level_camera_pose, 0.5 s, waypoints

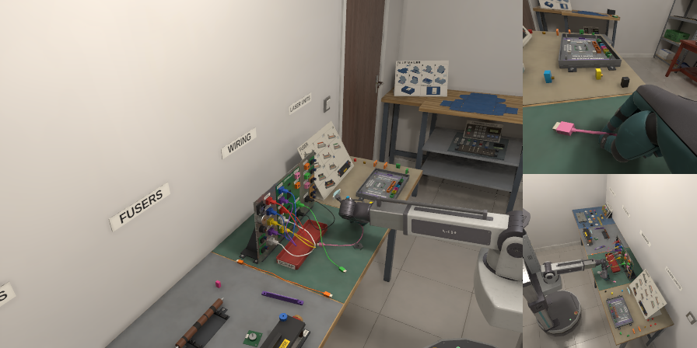R 357 1094 1529, -19 86 47, 92 0 39, 0, tips 15 42 122, 17 51 120, 7 33 71, -8 28 64, -17 31 56. Base. Camera 1964, -3 47 88, 100 6 0
R589773632481586547592500539000t500500500i500500500m500500500r500500500l500500500 B500500500

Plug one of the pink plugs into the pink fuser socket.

R589773632481586547592500539011t500484499i498518504m500503512r499501509l500500510
